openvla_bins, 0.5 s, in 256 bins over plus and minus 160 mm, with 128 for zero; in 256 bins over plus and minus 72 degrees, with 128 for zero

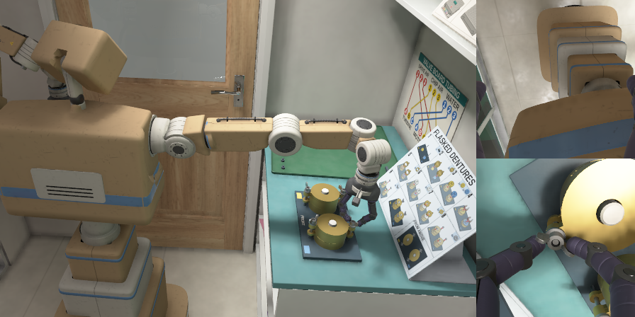R 337 178 1165, -5 82 57, -85 -33 41, 19, tips 0 -18 146, 0 18 147. L -566 -83 1344, -4 82 57, 100 7 -3, 126, tips 0 75 146, 0 -74 147. Base. Camera 895, 4 -82 -57

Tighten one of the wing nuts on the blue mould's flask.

128 128 128 127 132 131 8 128 128 128 128 128 128 128 128 128 128 128 128 255 128 128 128 128 128 128 128 128 128
